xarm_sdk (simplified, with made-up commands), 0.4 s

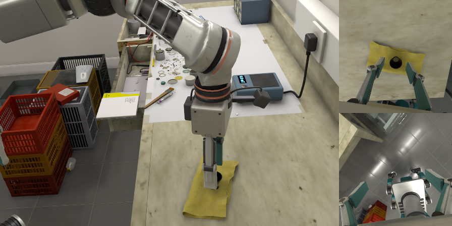R 492 58 195, 0 0 -100, 0 -100 0, 144. L 706 436 50, 0 0 -100, 36 -93 0, 60. Camera 1000 -33 559, -54 64 -55, 80 60 -8
right.set_servo_cartesian([491.6, 58.3, 194.7, 180.0, 0.0, 0.0])
right.set_gripper_position(849)
left.set_servo_cartesian([706.0, 435.6, 50.3, 179.8, 0.2, 21.0])
left.set_gripper_position(355)

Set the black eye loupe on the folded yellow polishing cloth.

right.set_servo_cartesian([491.5, 58.3, 194.6, 180.0, 0.0, 0.0])
left.set_servo_cartesian([677.4, 447.6, 123.2, 179.8, 0.3, 21.0])
